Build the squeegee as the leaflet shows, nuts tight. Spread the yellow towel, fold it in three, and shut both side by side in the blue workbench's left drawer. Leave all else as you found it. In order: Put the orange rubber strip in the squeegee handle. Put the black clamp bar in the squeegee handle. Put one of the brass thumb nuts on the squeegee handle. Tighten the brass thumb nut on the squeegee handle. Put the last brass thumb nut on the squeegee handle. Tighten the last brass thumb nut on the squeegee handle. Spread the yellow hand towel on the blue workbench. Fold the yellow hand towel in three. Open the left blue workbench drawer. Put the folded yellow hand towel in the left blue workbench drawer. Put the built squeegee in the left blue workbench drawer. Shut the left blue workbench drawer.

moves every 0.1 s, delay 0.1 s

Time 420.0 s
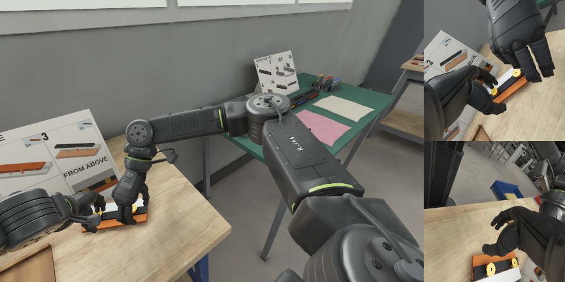C539 R457609318499600498458497409042t513512604i520567605m505566605r492534556l482533550e537552333 L432609315500600503513503401042t512488605i520433605m505433605r492466556l482468550e385560233 E465538

E602536
E567524
hold
hold
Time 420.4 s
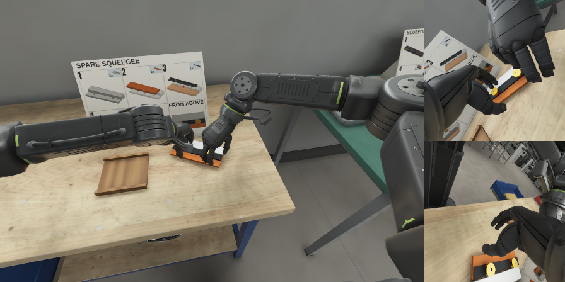C548 R504605328498600498422498438042t513512604i520567605m505566605r492534556l482533550e582548306 L481605337501600503466503406042t512488605i520433605m505433605r492466556l482468550e402555285 E492548

hold
hold
hold
hold
R498503509 L498503509
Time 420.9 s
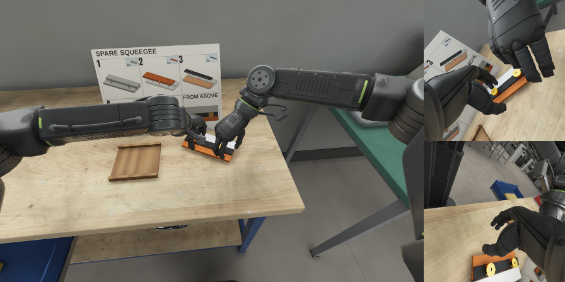C549 R509605328498600498419498442042t513512604i520567605m505566605r492534556l482533550e586548302 L486605338501600503462503408042t512488605i520433605m505433605r492466556l482468550e405555290 E495549

R496508520 L496507519
R494513532 L493512531
R493516538 L492515537
R493518536 L492517536500499500500
